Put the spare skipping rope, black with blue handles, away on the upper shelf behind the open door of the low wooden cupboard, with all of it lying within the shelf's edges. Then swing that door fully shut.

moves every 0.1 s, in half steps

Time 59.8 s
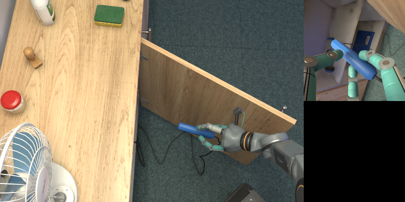C568 R547801339425556535551583476031t500468646i518508650m482507650e594702271

R500522500e499532490
R500510500
hold
hold
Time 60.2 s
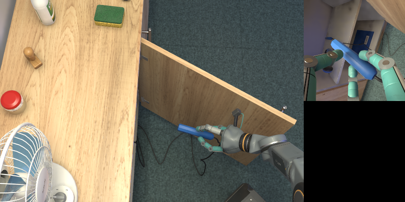C568 R547803339425556535551583476031t500468646i518508650m482507650e594705269

hold
hold
hold
hold
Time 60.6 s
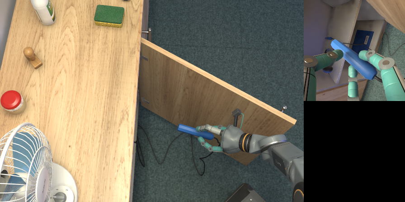C568 R547803339425556535551583476031t500468646i518508650m482507650e594705269

hold
hold
hold
hold
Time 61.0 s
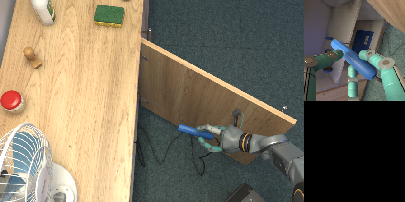C568 R547803339425556535551583476031t500468646i518508650m482507650e594705270

hold
hold
hold
R491500505501500502500
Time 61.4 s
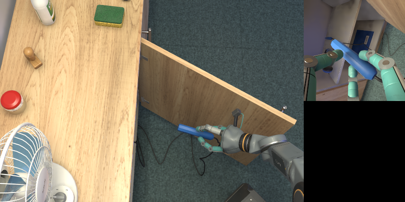C568 R547803339425556535551583476031t500468646i518508650m482507650e594705270

R478500514
R453500531501502504500
R429500546501504504500
R410500558502504506500
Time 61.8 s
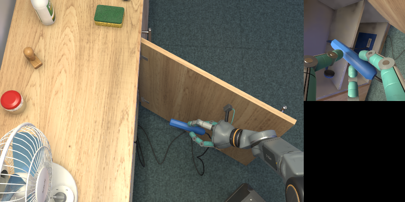C568 R538804345425555536549584476031t500468646i518508650m482507650e592707273

R399500564502504506500
R392502565504504507500
R389502562504504507500
R384506553504504507500
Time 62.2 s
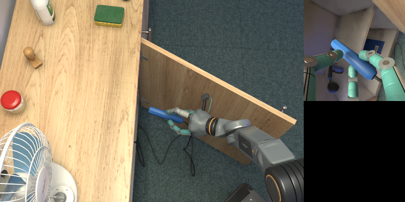C568 R519804356423551539546586477031t500468646i518508650m482507650e583711282

R382508541
R379512531504502505500
R376514525504504505500
R375520524505504506500
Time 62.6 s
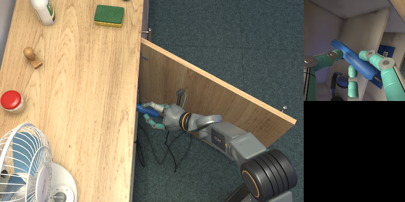C568 R498807361423549541543587477031t500468646i518508650m482507650e571717288

R376524525504504507500
R380530530504504507500
R384534535505504509500
R386538536505504509500
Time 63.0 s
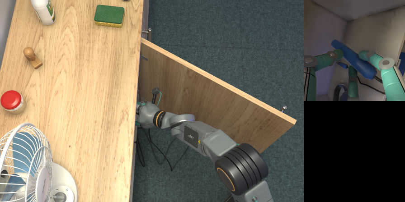C568 R476812367422544543539590478031t500468646i518508650m482507650e558726293

R385540539505504509500
R385540539505504509500
R384540537505504509500
R386540536505504509500
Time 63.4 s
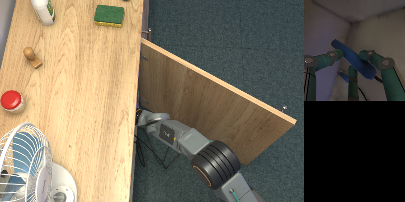C568 R456819373420540546534592480031t500468646i518508650m482507650e545740299

R384540535
R383540533505502506500
R386540533505502506500
R387540532505502506500
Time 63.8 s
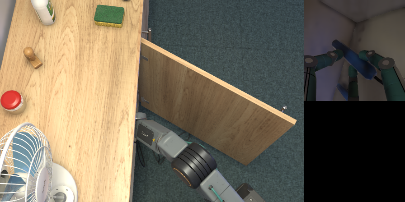C568 R435827379420536547531593482031t500468646i518508650m482507650e532758302

R396540530
R416542523499502498500
R441542517496502495500
R469534513495502491500
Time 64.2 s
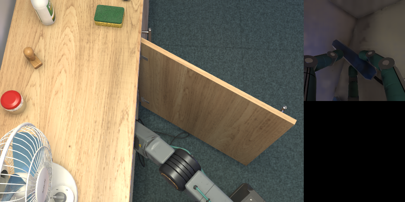C568 R421835382421538547532593480031t500468646i518508650m482507650e524779303

R487526509495500491500
R497518505496500493500
R500516503496502493500
R501516502496502493500
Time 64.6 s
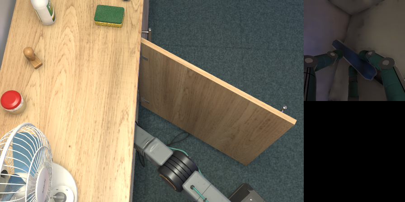C568 R420840383423543547537590478031t500468646i518508650m482507650e523786303

R500512500496500495500
R500504500497500497500
hold
R500498500
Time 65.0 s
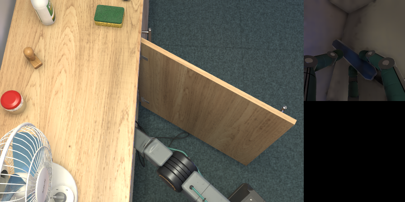C568 R420841383424546546539589476031t500468646i518508650m482507650e523788303

hold
hold
hold
hold
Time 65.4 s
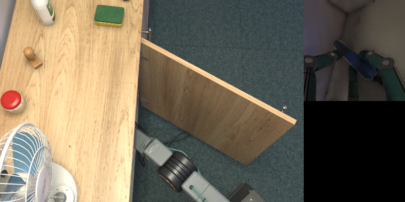C568 R420841383424546546539589477031t500468646i518508650m482507650e523788303

hold
R502494499
hold
hold
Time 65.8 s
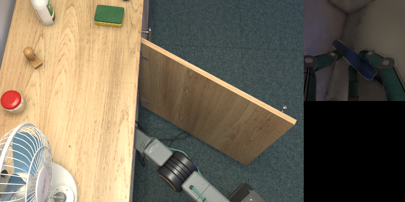C568 R420841383424546546539589476031t500468646i518508650m482507650e523788303

hold
hold
hold
hold
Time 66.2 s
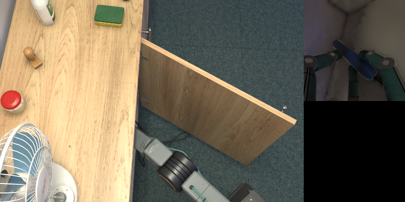C568 R420841383424546546539589476031t500468646i518508650m482507650e523788303

hold
hold
hold
hold
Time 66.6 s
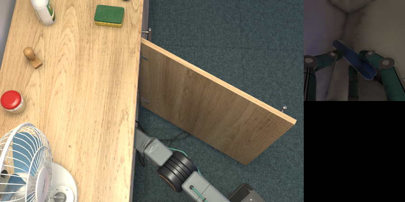C568 R420841383424546546539589476031t500468646i518508650m482507650e523788303

hold
hold
hold
hold
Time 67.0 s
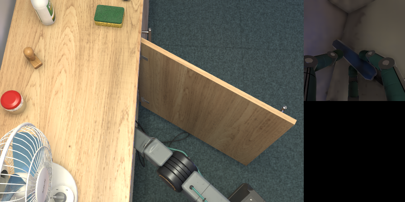C568 R420841383424546546539589476031t500468646i518508650m482507650e523788303

hold
hold
hold
hold
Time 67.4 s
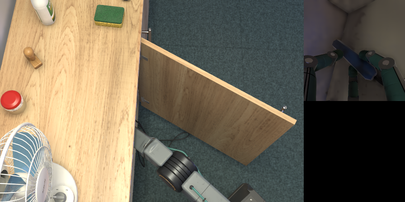C568 R420841383424546546539589476031t500468646i518508650m482507650e523788303

hold
hold
hold
hold
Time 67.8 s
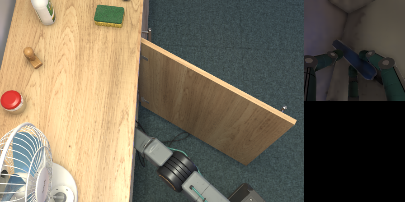C568 R420841383424546546539589476031t500468646i518508650m482507650e523788303

hold
hold
hold
hold
hold
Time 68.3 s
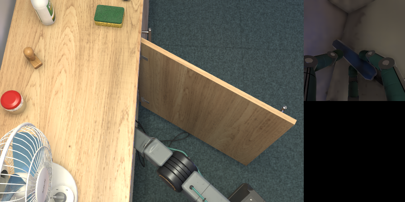C568 R420841383424546546539589476031t500468646i518508650m482507650e523788303

Ri492499498m508499498
Ri498500500m502500500
Rt500498500i501501500m499501500
Rt500496500i503502499m497502499
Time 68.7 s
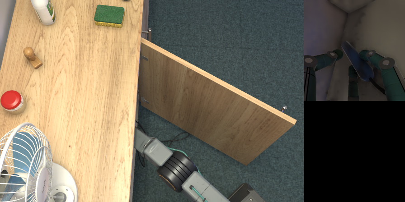C568 R420841383424546546539589476034t500467646i520509650m481507650e523788303

Rt500493500i507504498m493504498
Rt500482500i521514496m478515496
R502496499t500473500i527518497m472519497
Rt500464500i531520498m469521498
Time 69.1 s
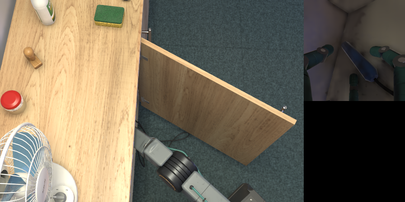C568 R420841383424546546539589476082t500444647i540522647m460522647e523788303

Rt500469500i527517499m473517499
Rt500484499i522514498m479514498
Rt500498499i518514497m482514497
Rt500506499i515514496m485514496
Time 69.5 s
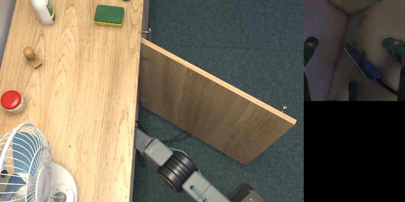C568 R420839383424545546539589477124t500423647i561530648m440529647e523787303

Rt500506500i513513496m486514496
Ri511513496m488514496
Ri510513496m489514496
Ri508513496
R502514499m491514495
R502514499i507514495m492515495
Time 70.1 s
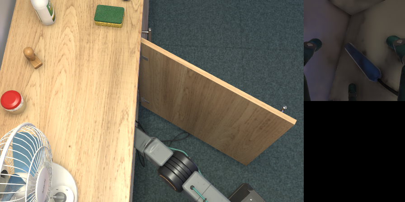C568 R420838383424545546538589477128t500428647i565532647m435531647e523786303

R502512499i506514495
Rm493515496
R503510497i504514496m494515495
R509506495i503514497m495516496
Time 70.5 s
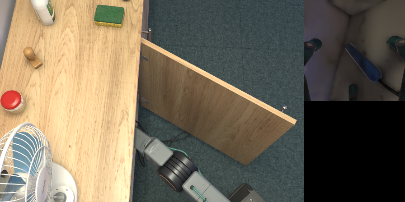C568 R420838383423545546538590477131t500428647i567534645m434533646e523786303

R515500493500498500500i502514497
R523492490501498502500i501514497m497515496
R528488489503498503500i500511498m499513497
R531482489503500503500i499509499m500511498
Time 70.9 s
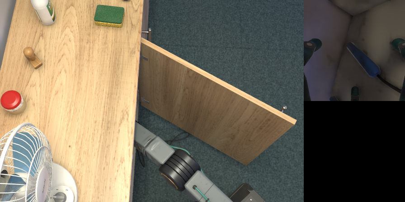C568 R422836382423543546537590478137t500428647i566542645m432541645e524779303

R535476488501500504500i498505500m502506499
R548462485501498504500i496503500m504504499
R567450479503498503500i497492502m504494502
R587444475501496502500i498489502m503489503
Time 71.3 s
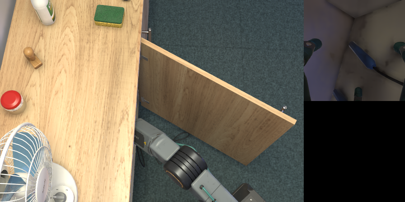C568 R430831380421541546535591479137t500428647i563547644m436548644e528766303

R603446469500496497500i499490502m502489503
R613446468499496496500i499494501
R616448465498496494500
R617452467496496495500
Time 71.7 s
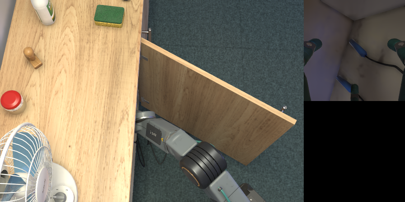C568 R449821374421542544537591480128t500428647i562536646m437537647e539747300

R619460466495496494500m500499500
R621468466
R623474465498496494500
R623480465498496494500
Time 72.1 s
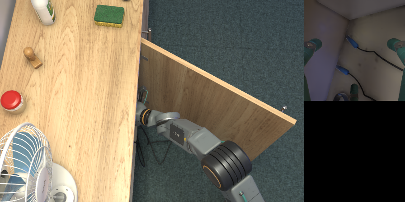C568 R470815369421545542539589479128t500428647i562536646m437536647e552732296

R623486465
R621498466497496497500
R620512464
R619526463499494498500
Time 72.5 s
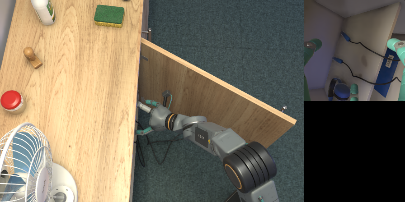C568 R491815363421546541542589479128t500428647i562536646m437536647e564724294

R614540464499494498500
R600558466498494501500
R581574472
R557592477501498504500
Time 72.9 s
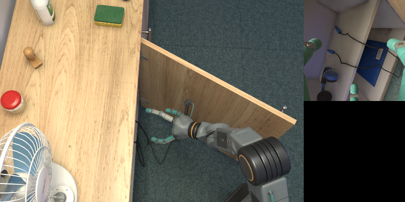C568 R509824357420546538542589480128t500428647i562536646m437536647e572725299

R537596484
R522580489503500503500
R513554494
R507526496
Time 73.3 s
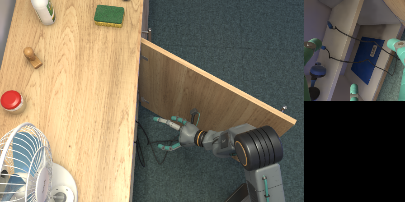C568 R515838355419544538540590481128t500428647i562536646m437536647e572735309

hold
R500500500
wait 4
R500500500
hold
hold
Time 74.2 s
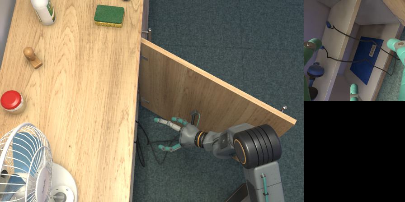C568 R515840355419544539540590481128t500428647i562536646m437536647e572736310

hold
R497514500498494501500t500491500i507504500m493504500
R492534499498488501500t500492500i509505500m492505500
R486568502500476500500t500492500i507504500
R480594501501470502500
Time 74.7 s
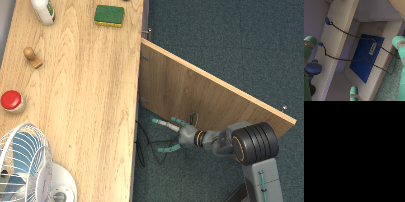C568 R513845355416544533541590484142t500420647i571541646m430541646e572742314

R474614501502472506500
R469622504503480513500
R466622506504488517500
R460616509504496517500
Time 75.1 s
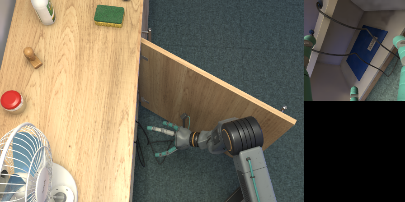C568 R508866355410538521537592491142t500418647i571541646m429541647e569765326

R451590511505500514500
R438562514504502510500
R428530518
R421512519
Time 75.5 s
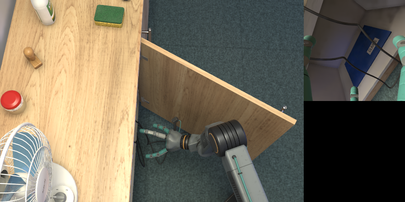C568 R498879357408531522531595493142t500418647i571541646m429541647e561782328

R418500518
R416498520
R416496520500500500500
R421498519
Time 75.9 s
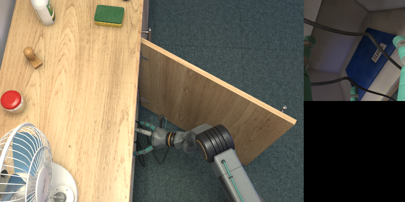C568 R483879361408531522530595493142t500418647i571541646m429541647e552785325

R437496515
R455496510
R476496505
hold
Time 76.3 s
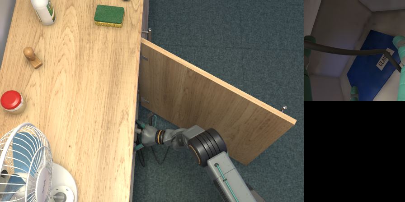C568 R474879363407531521531595493142t500418647i571541646m429541647e547787322

hold
hold
Ri498499500m501499500
Ri489494503m510494503
Ri483490505m517490505
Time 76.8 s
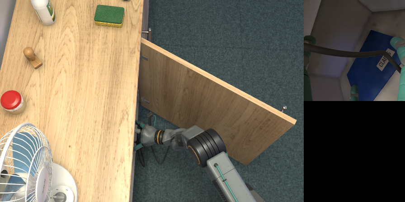C568 R473879363408531522531595493139t500418647i565538648m434538648e547787322

Ri483490505m517490505
R500498500i483490503m517490503
Ri483490502m517490502
Ri483490501m517490501
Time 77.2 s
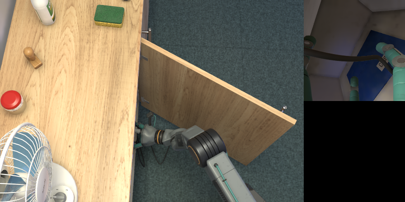C568 R473879363408531522531595493106t500418647i544525652m456526653e547787322

Ri483490499m517490499
Ri484491498m517490498
Ri485492498m515491498
Ri488493498m513493498
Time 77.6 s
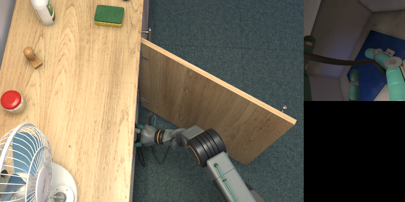C568 R473879363408531522531595493077t500418647i525515651m475514651e547787322

Ri488493498m512493498
Ri489493498m512493497
Ri489494498m512493497
Ri490494497m510494497
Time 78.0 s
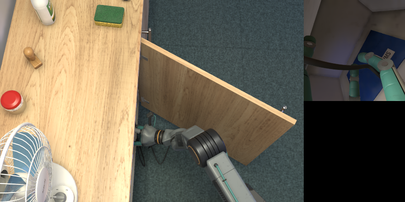C568 R473879363408531522531595493057t500418647i512507649m489506648e547787322

hold
hold
hold
hold
R510498496
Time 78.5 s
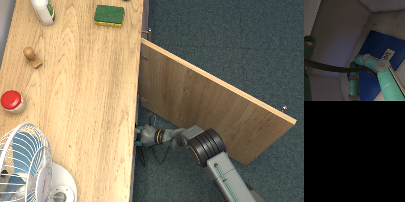C568 R473879363408531522531595493050t500418647i508504647m493504647e547787322

R522500494499500496500
R546502489498500491500
R566502482497500487500
R584502477497500484500
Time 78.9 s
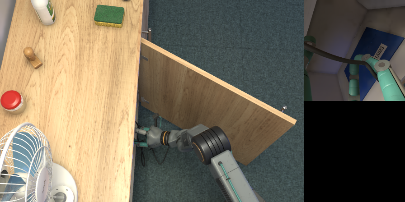C568 R482880361409537521536593491050t500418647i508504647m493504647e550784324

R591502474496500483500
R592494475496500480500
R590480475494502478500
R585454476492506475500
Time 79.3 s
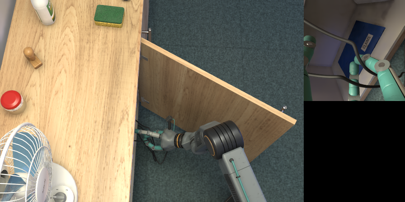C568 R498879357415548521546588489050t500418647i508504647m493504647e558775325

R579430479492508473500
R569410479492510473500
R561400482493510474500
R547390481493508477500
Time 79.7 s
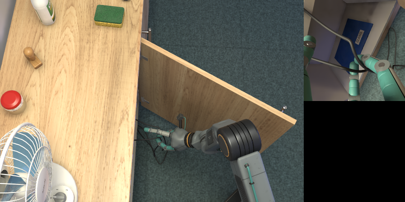C568 R511864353425562524559579482050t500418647i508504647m493504647e565753319

R534384481493506480500
R517380486495504486500
R501378492
R482378500
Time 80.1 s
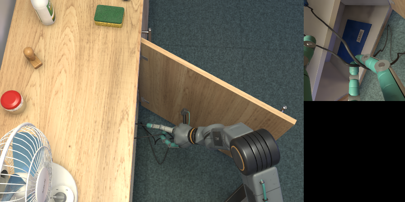C568 R513844351430568524564574478050t500418647i508504647m493504647e569732305

R465376509500498503500
R455376515501496504500
R449376518501496507500
R442382519504494510500
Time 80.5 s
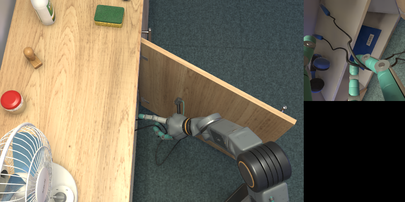C568 R505822353428566523563575480050t500418647i508504647m493504647e570722294

R432392519503494513500
R418408521503490516500
R405426522504490517500
R395454520504490517500
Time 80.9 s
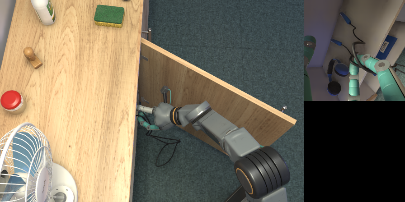C568 R490807357422559520557581485050t500418647i508504647m493504647e568720290

R390484516503492516500
R386516515502492511500
R386540515502494509500
R384556513504496507500
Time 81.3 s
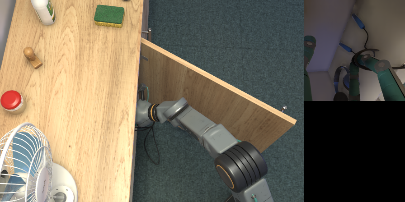C568 R470810359417553517552585489050t500418647i508504647m493504647e558728295

R384562513502498506500
R386564512502498506500
R389566512502500506500
R390568511
